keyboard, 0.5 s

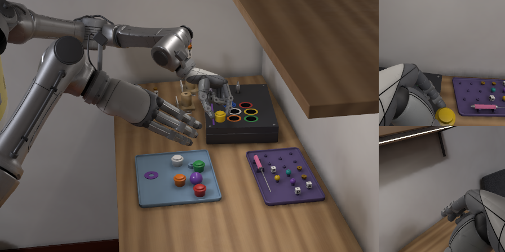R -47 557 1083, 56 66 50, 68 -2 -74, 104, tips 9 -10 133, 25 112 135, 7 113 135, -11 113 131. L 68 809 1602, 20 77 -60, -93 -3 -36, 17, tips 15 -26 134, 16 -71 136, 7 -47 71, -11 -44 62. Base. Camera 1680, -1 47 88, 100 2 0

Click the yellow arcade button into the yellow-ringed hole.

L> d64 f1 w76 q9 x15 thumb 0 -1 0 middle 0 -1 -1 ring 0 -1 -1
